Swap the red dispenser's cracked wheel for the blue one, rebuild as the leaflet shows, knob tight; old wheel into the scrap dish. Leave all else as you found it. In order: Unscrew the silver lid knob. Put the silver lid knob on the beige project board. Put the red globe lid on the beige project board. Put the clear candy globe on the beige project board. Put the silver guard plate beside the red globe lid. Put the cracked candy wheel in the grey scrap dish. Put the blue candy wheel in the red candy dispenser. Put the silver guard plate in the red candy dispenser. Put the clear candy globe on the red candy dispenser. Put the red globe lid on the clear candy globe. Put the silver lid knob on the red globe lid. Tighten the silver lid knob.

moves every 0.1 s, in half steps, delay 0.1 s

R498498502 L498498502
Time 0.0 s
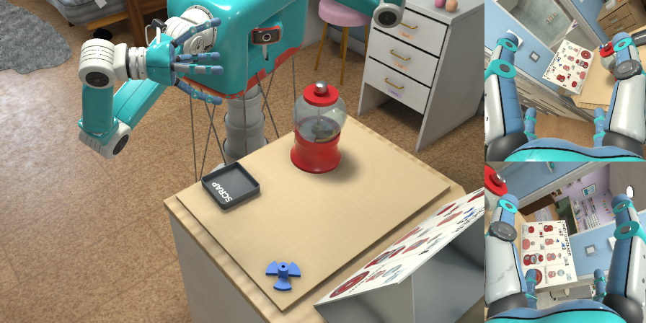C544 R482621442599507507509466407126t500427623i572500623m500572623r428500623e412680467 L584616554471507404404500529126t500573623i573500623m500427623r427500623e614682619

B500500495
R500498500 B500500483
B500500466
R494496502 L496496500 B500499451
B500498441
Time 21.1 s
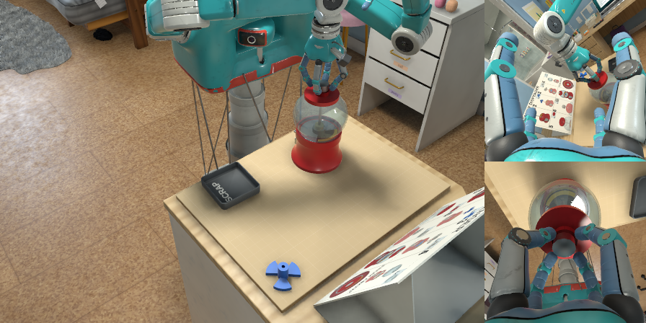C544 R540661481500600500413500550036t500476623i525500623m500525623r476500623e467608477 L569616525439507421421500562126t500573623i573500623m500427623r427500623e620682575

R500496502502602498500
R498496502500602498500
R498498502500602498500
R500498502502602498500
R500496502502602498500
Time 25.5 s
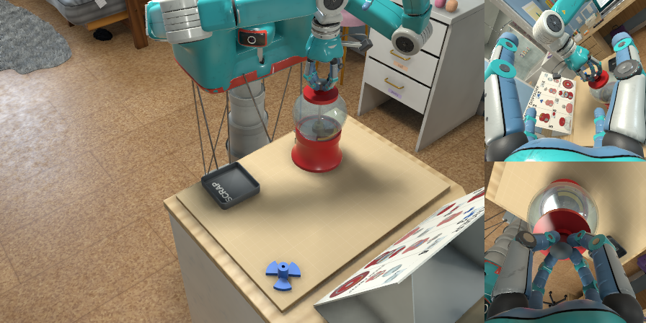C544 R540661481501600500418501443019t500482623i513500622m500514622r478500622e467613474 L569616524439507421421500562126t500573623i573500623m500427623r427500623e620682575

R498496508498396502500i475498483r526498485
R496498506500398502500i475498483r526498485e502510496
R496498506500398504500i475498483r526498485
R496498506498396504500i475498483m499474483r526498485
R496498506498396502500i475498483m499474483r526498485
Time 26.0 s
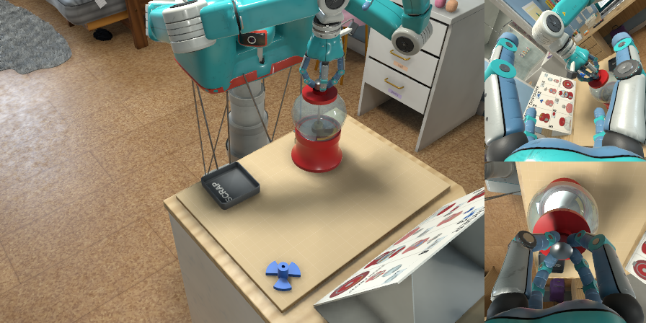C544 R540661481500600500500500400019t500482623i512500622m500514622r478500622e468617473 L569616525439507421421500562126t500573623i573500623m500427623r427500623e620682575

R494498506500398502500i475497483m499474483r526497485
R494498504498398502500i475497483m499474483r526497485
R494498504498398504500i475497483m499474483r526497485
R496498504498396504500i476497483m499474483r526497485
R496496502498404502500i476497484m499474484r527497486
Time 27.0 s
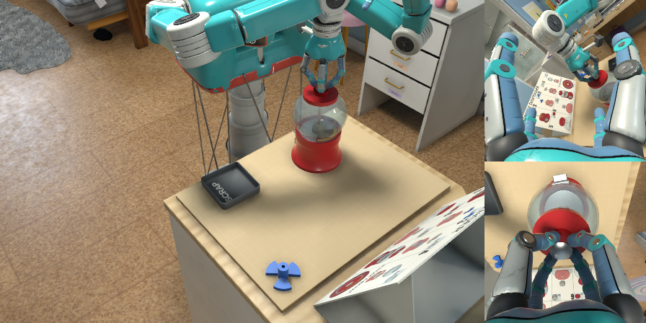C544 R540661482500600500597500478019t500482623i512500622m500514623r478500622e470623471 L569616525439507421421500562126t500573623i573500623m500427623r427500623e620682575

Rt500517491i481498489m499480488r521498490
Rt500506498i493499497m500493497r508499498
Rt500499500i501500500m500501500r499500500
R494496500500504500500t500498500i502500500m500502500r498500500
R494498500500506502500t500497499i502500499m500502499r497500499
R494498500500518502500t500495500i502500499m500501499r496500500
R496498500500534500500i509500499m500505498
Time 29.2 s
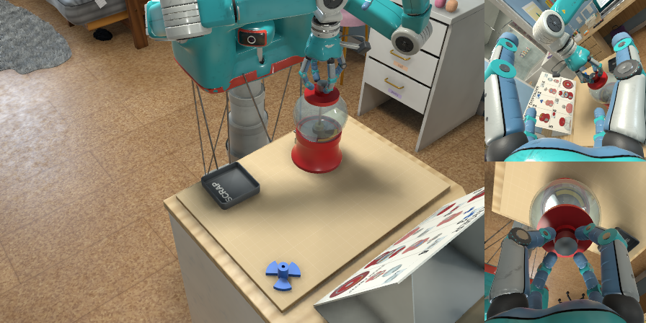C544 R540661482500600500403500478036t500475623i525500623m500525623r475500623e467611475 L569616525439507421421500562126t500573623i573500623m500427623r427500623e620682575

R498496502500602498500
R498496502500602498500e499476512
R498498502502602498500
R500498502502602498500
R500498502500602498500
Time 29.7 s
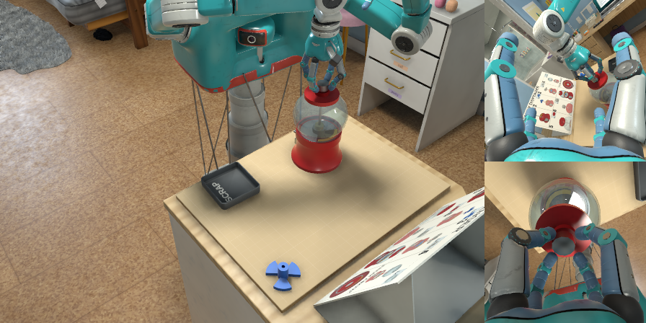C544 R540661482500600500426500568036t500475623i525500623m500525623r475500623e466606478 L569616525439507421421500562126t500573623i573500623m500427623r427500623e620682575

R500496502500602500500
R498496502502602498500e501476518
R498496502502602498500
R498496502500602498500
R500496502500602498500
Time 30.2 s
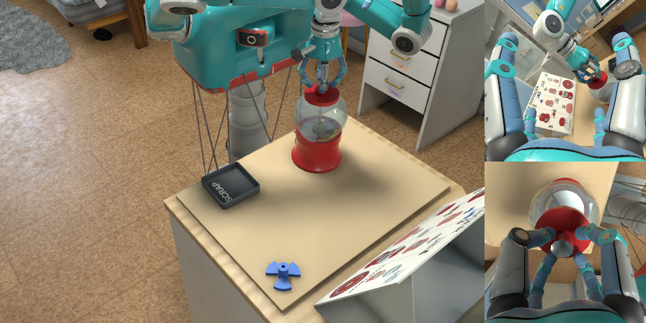C544 R540661482500600500514500599036t500475623i525500623m500525623r475500623e467600482 L569616525439507421421500562126t500573623i573500623m500427623r427500623e620682575

R500498502502602498500
R500498502502602498500
R498496502500596498500
R498496502500558500500
R498496502500520500500
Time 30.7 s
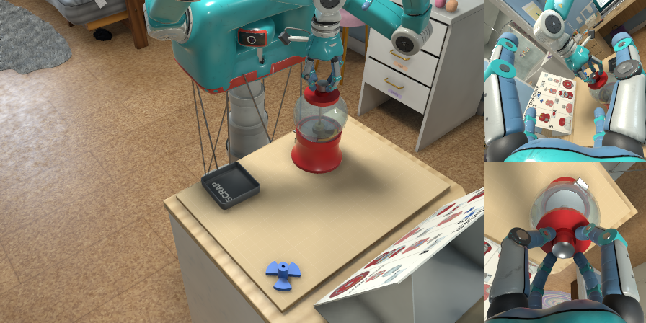C544 R540661482500600499587500549036t500475623i525500623m500525623r475500623e467595487 L569616525439507421421500562126t500573623i573500623m500427623r427500623e620682575

R500498500
hold
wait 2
Rt500505500i495500500m500495500r505500500
R500496502500498500500
Rt500505500i494500500r505500500
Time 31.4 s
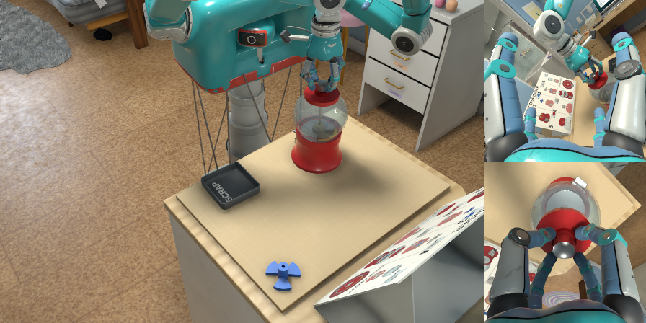C544 R540661482500600500589500546035t500476623i524500623m500524623r476500623e468594487 L569616525439507421421500562126t500573623i573500623m500427623r427500623e620682575

R498498502500494500500t500505500i494500500m500495500r500500499
R498498502500484500500t500505500i494500500m500495500r500500499
R498498502500470500500t500503500i494500500m500499500
R500498502500440502500t500500499i494500500
R500498502498412502500t500503499i498500499m500497499
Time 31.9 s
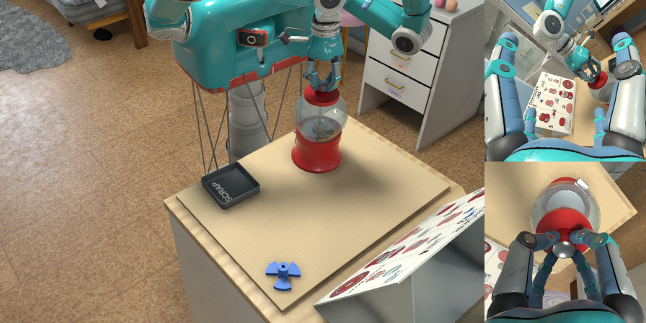C544 R540661482500600500582500557024t500482624i516500624m500520624r477500623e467595486 L569616525439507421421500562126t500573623i573500623m500427623r427500623e620682575

R500496502498400500500t500510495i489500494m500486494r513500495e497516484
R500496502500398502500t500519491i479500487m500477488r523500489
R500496502500396502500t500523487i473500481m500472482r529500483
R502494504498396500500i474500482m500473483r528500484
R502494506498398500500
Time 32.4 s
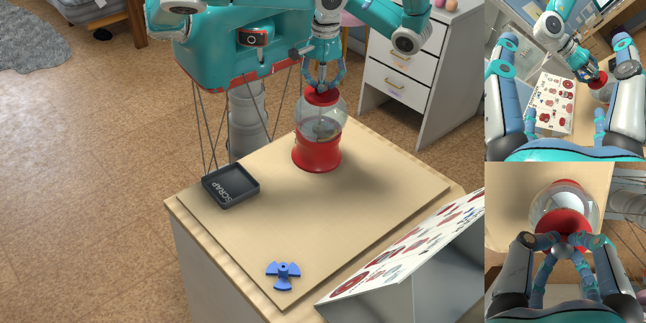C544 R539661481499600500505500600020t500483623i513500623m500516622r479500623e467601482 L569616524439507421421500562126t500573623i573500623m500427623r427500623e620682575

R502492506500398502500m500474484
R502494508500396502500
R502494508500396500500
R500494508500398500500e500514492
R500494508498396502500
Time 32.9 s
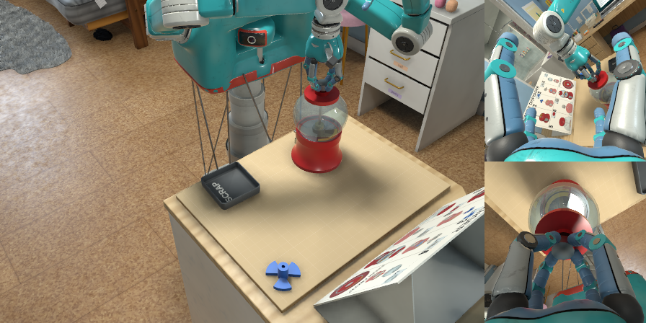C544 R540661481500600500420500560020t500483623i513500623m500516622r480500622e467607477 L569616524439507421421500562126t500573623i573500623m500427623r427500623e620682575

R499494510498396502500
R498494508500396502500
R498494508500398502500
R498496508500398502500
R496496508498396504500
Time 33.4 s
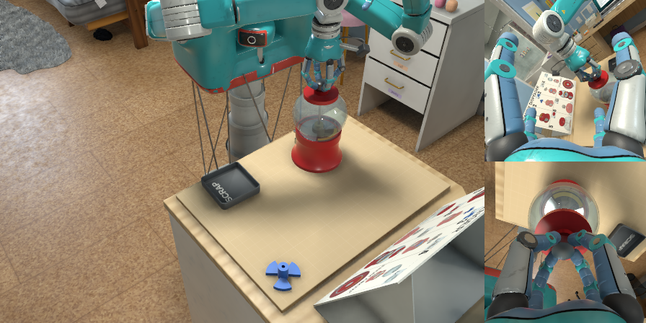C544 R540661481501600500405501469020t500483623i513500623m500516622r480500622e467612475 L569616524439507421421500562126t500573623i573500623m500427623r427500623e620682575

R496496506498396504500i475499483m499474484r526499485
R496496506500396502500e504514494
R496496506500398502500
R496496504498398502500i475499483m499474483r526499485
R496496504498396504500i475499483m499474483r526499485
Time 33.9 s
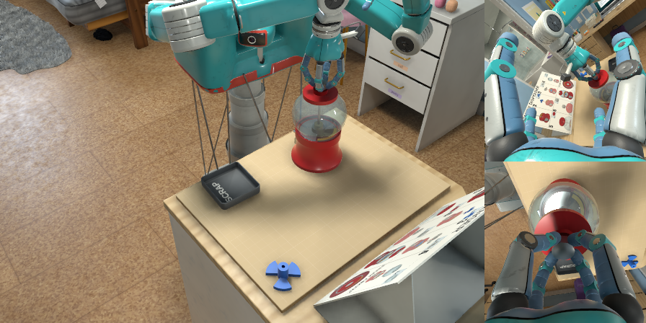C544 R540661481501600500473501404020t500483623i513500623m500516622r480500622e468617473 L569616524439507421421500562126t500573623i573500623m500427623r427500623e620682575

R494496504498396504500i475499483m499474483r526499485
R494496504498398502500i475499483m499474483r526499485
R494496504498398502500i475499483m499473483r526498485e502506498
R496496502498398502500i475498483m499473483r526498484
R496496502498398504500i475498483m499473483r526498484
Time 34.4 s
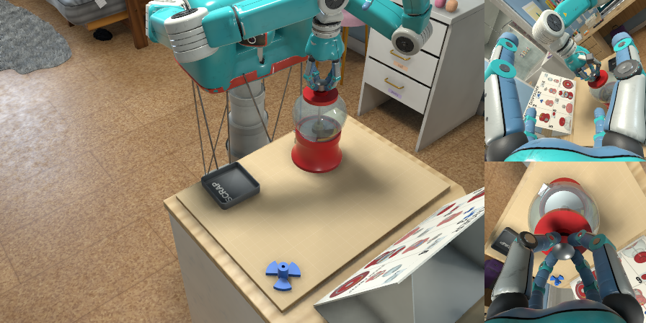C544 R540661482501600500564500424020t500484623i513500623m500517622r480500622e469621472 L569616525439507421421500562126t500573623i573500623m500427623r427500623e620682575

R494494502498404504500i475498483m499473483r526498484
R494494502498440502500i475498483m499473483r526498484
R494494500498480500500i475498483m499473483r526498484
Ri475498483m499473483r526498484
Ri475498483m499473483r526498484
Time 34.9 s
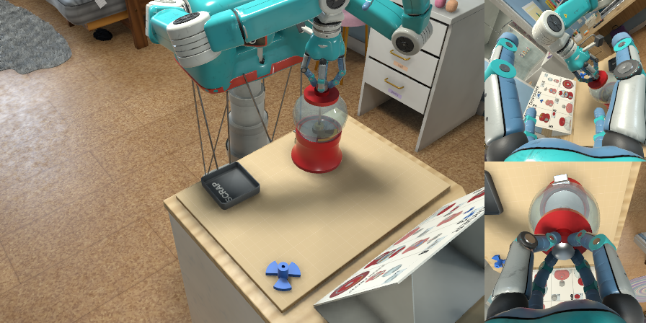C544 R540661482500600500598500479020t500484623i513500623m500517622r480500622e470623471 L569616525439507421421500562126t500573623i573500623m500427623r427500623e620682575

Rt500516491i481499488m499479488r521499489
Rt500506498i493499497m500492497r507499497
Rt500499500i501500500m500501500r499500500
R496496502500504500500t500498500i502500500m500502500r498500500
R496496500500506500500t500497500i503500500m500502500r497500500
R496496500500516500500t500496499i503500499m500502499r496500499
R496496502500532500500t500494500i509500499m500504499r495500500
R498496502500562500500i509500499m500504499r498500500
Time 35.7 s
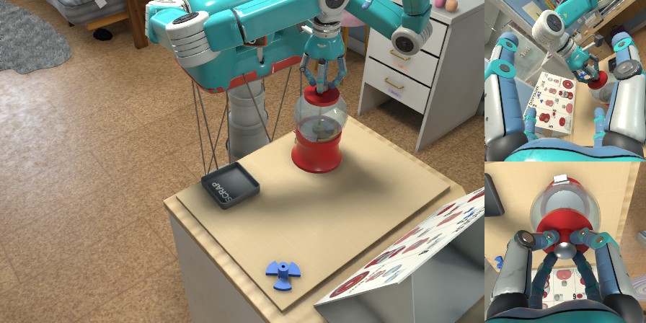C544 R540660482500600500596500473028t500480623i518500623m500522624r476500623e470623471 L569616525439507421421500562126t500573623i573500623m500427623r427500623e620682575

R498496502500590498500i507500500m500504499r501500500
R500496502500600498500i503500501m500502500r502500501
R500498502500602498500i500500501m500500501
R500498502500602498500e494480506
R498498502500602498500
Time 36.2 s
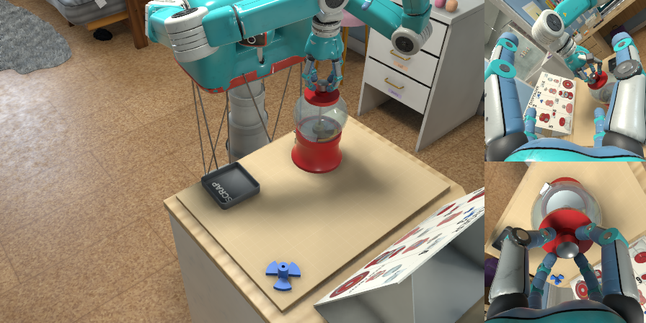C544 R540660482500600500549500413037t500476623i526500623m500526623r475500623e469620472 L569616525439507421421500562126t500573623i573500623m500427623r427500623e620682575

R498496502502604498500m500499500
R500496502502604498500
R500496502500602498500
R498498502500602498500
R498496502500602498500
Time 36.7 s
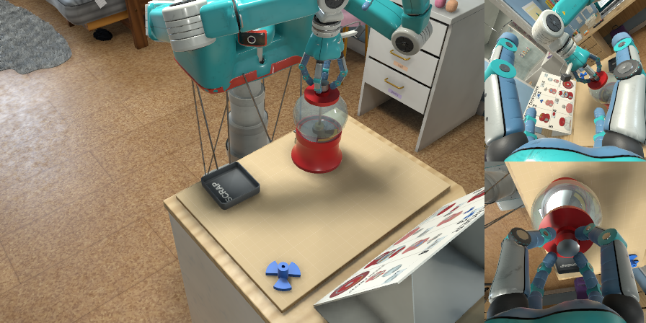C544 R540660482500600500455500411036t500476623i525500623m500525623r475500623e468616473 L569616525439507421421500562126t500573623i573500623m500427623r427500623e620682575

R498496500500602498500e495478510
R500496500500602498500
R500496502502604498500
R500496502502602498500
R498498502500602498500
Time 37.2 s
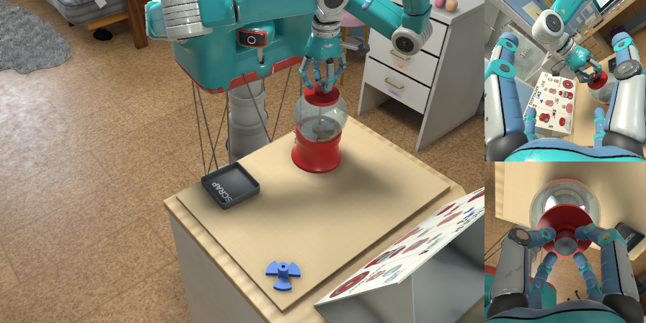C544 R540660482500600500401500487036t500476623i525500623m500525623r475500623e467611476 L569616525439507421421500562126t500573623i573500623m500427623r427500623e620682575

R498498502500602498500e497476512
R500496502500602498500
R500496502500604498500
R498498502500602498500
R498496502502602498500
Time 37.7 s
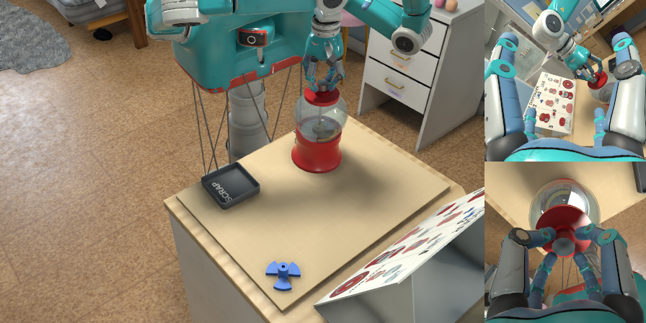C544 R540660482500600500433500575036t500476623i525500623m500525623r475500623e467605479 L569616525439507421421500562126t500573623i573500623m500427623r427500623e620682575

R500496502502602498500
R500496502500602498500
R498498502500602498500e503474520
R498498502502602498500
R500496502502602498500
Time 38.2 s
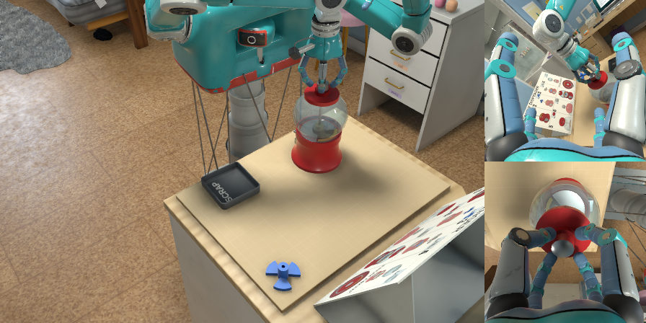C544 R540661482500600500524500597036t500476623i525500623m500525623r475500623e467600483 L569616525439507421421500562126t500573623i573500623m500427623r427500623e620682575

R500496502502602498500
R500496502500596498500
R498496502500560500500
R498496502500520500500
hold
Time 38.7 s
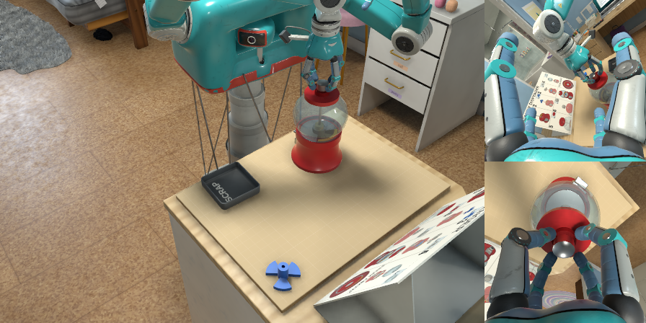C544 R540660482500600500588500547036t500476623i525500623m500525623r475500623e467595487 L569616525439507421421500562126t500573623i573500623m500427623r427500623e620682575

hold
R500498502t500504500i495500500m500495500r505500500
R500498502500498500500t500505500m500494500r506500500
Rt500505500i494500500
R498498502500496500500t500505500i494500500m500494500r501500500
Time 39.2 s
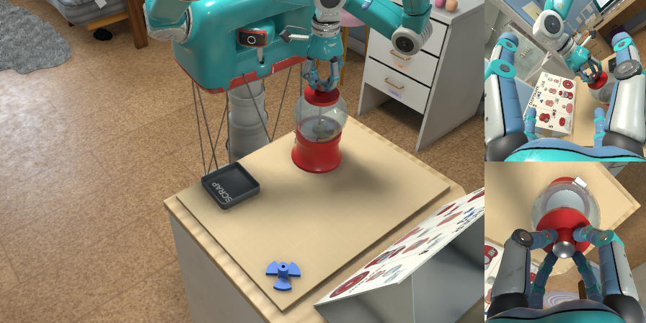C544 R540660482500600500588500547028t500479623i521500623m500521624r478500624e467595487 L569616525439507421421500562126t500573623i573500623m500427623r427500623e620682575

R498498504500484500500t500505500i494500500m500494500r500500499
R498496504500468500500t500505500i494500500m500499499
R498496502500438502500t500500499i494500500
R500498502498410502500i494500499
R500498502498398502500t500506497i494500497m500491497r508500497
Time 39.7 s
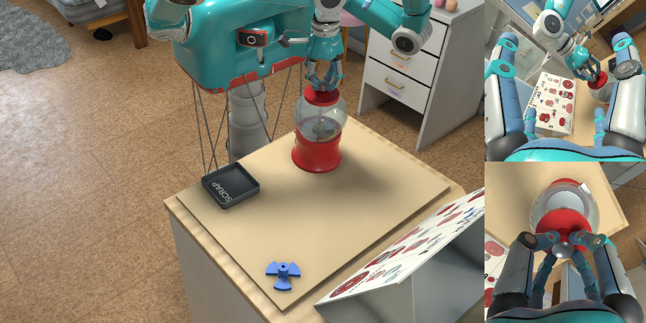C544 R539660482500600500566500575025t500482624i515500624m500520623r476500624e467596485 L569616525439507421421500562126t500573623i573500623m500427623r427500623e620682575

R500496500498394502500t500516493i484500490m500481491r519500491
R502496500500394500500t500523489i475500483m500473485r528500485e499516486
R502496502500396500500t500524487i473500481m500472483r530500483
R502494504498396500500
R504494506498394502500t500522487
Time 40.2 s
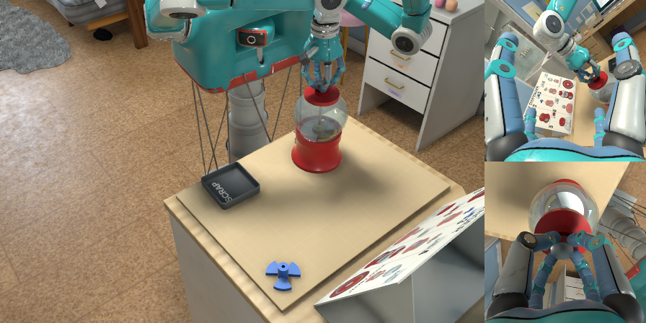C544 R539661481500600500473500596019t500483623i512500623m500516622r478500623e466602481 L569616525439507421421500562126t500573623i573500623m500427623r427500623e620682575

R502494506498394502500
R502494508498394502500
R502494508500394502500
R500494508500394502500
R500494508500394502500
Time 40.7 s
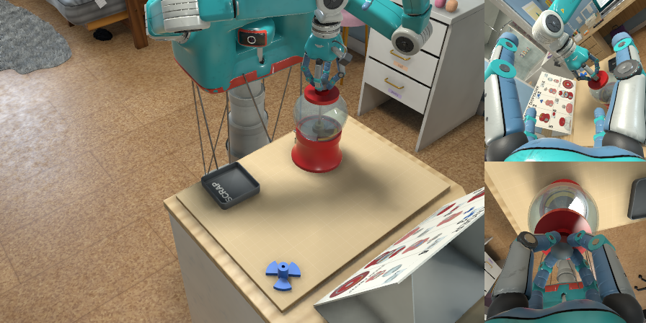C544 R540660481500600500404500530019t500483623i512500623m500516622r478500623e467608477 L569616524439507421421500562126t500573623i573500623m500427623r427500623e620682575

R500494508498394502500
R498496508498394502500e502514494
R498496508500394502500e500514494
R498496506500394502500i475499483m499473483r529499484e502514494
R496496506500394502500
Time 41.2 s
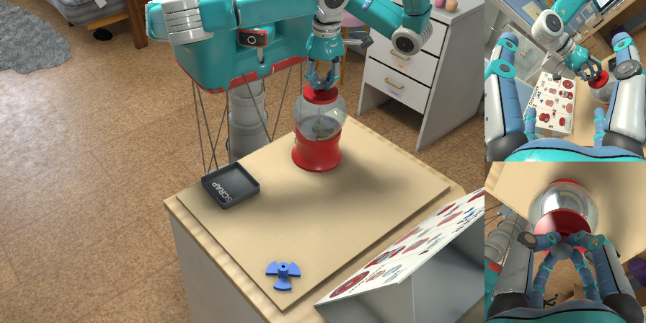C544 R540660481500600500423500436019t500483623i512500623m500516622r478500623e468613474 L569616525439507421421500562126t500573623i573500623m500427623r427500623e620682575

R496496506498394502500i475499483m499473483r529499484
R496496506498394502500i475499483m499473483r529499484
R496496506498394502500i475499483m499473483r529499484
R496496504498394504500i475499483m499473483r529499484
R496496504498394504500i475499483m499473483r529499484
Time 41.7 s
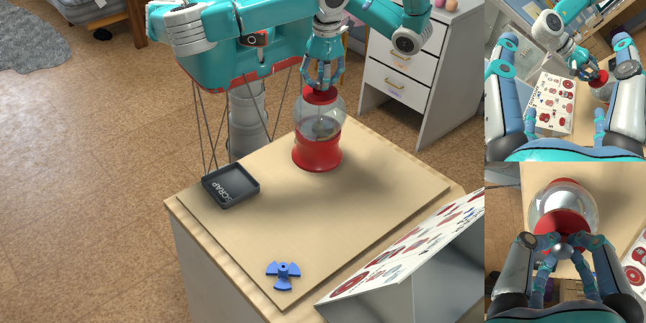C544 R540660482500600500513500401019t500483623i513500623m500516622r478500623e468618473 L569616525439507421421500562126t500573623i573500623m500427623r427500623e620682575

R494496504500394502500i475498482m499473482r529498483
R494496502500394502500i475498483m499473482r529498484
R494494502498402502500i475498483m499472482r529498484
R496494502498440502500i475498483m499472482r529498484
R496494502498478502500i475498483m499472482r529498484
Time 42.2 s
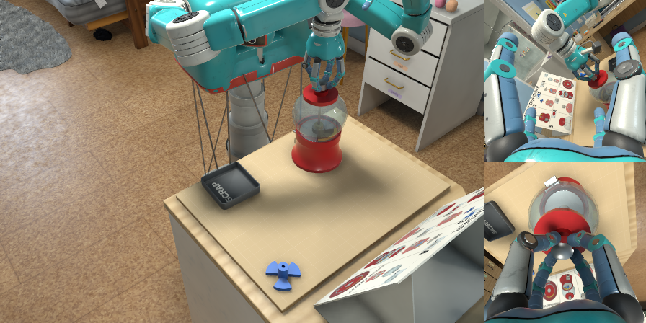C544 R540660482500600500587500451019t500483623i512500623m500516622r478500623e470623471 L569616525439507421421500562126t500573623i573500623m500427623r427500623e620682575

R494494500i475498483m498472482r529498483
R494494500i475498483m498472482r529498483
R494494500500502500500t500517491i481498488m499478487r523498488
Rt500506498i493499497m499492497r508499497
R496494500500504500500t500499500i501500500m500501500r499500500
Rt500498500i502500500m500502500r498500500
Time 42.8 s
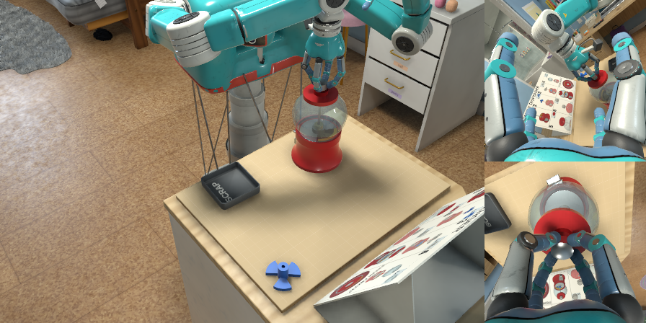C544 R540660482500600500590500456020t500483623i513500623m500516623r478500623e470623471 L569616525439507421421500562126t500573623i573500623m500427623r427500623e620682575

R494496500500506500500t500497499i502500499m500502499r497500499
R494496500500518500500t500496500i502500499m500502499r496500500e496490502
R496498502500534500500t500494500i508500499m500504499r496500500
R496496502500562500500i508500499m500504499r499500500
R498498502500590500500i507500499r501500500
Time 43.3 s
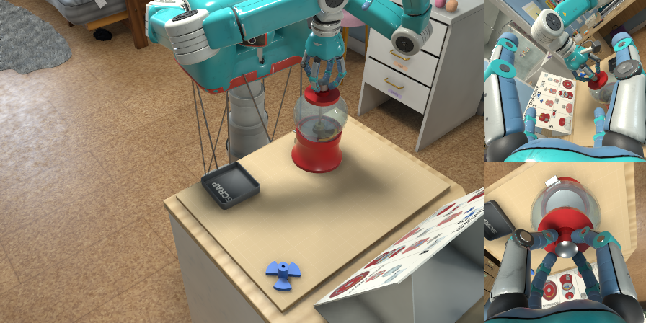C544 R540660482500600500583500444031t500478623i520500623m500523623r474500623e469622472 L569616525439507421421500562126t500573623i573500623m500427623r427500623e620682575

R498498502500604498500i503500500m500501500r502500500
R500498502500604498500
R500496502502604498500i499500501
R500496502502604498500i499500500e496480506
R498498500500606498500i499500500
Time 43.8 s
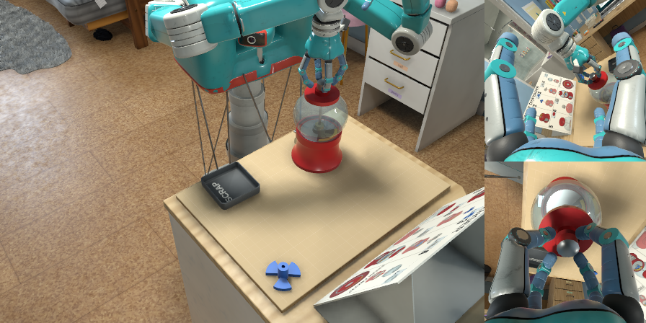C544 R540660482500600500505500400037t500475623i526500623m500525623r475500623e469618473 L569616525439507421421500562126t500573623i573500623m500427623r427500623e620682575

R498498502500604498500
R498498502500604498500
R500496502500606498500
R498496502502604498500e495478510
R498496502502604498500
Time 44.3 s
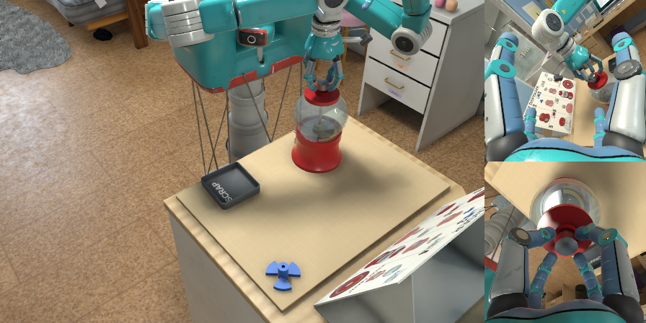C544 R540660482500600500419500442037t500475623i525500623m500525623r475500623e468614474 L569616525439507421421500562126t500573623i573500623m500427623r427500623e620682575

R498496502500604498500
R500498502500606498500
R500498502500606498500
R500496502500596498500
R498498502500560500500
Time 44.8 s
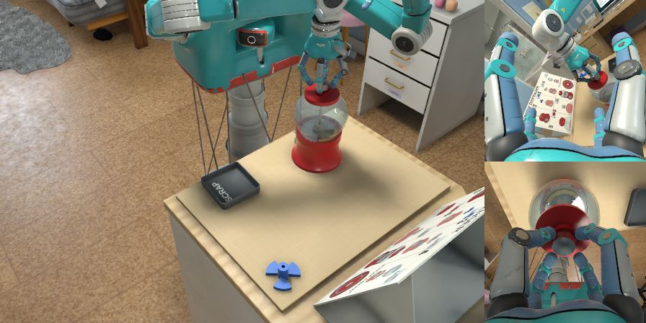C544 R540660482500600500407500537037t500475623i525500623m500525623r475500623e467608477 L569616525439507421421500562126t500573623i573500623m500427623r427500623e620682575

hold
hold
R500496502500500498500
hold
R498498500500500500500
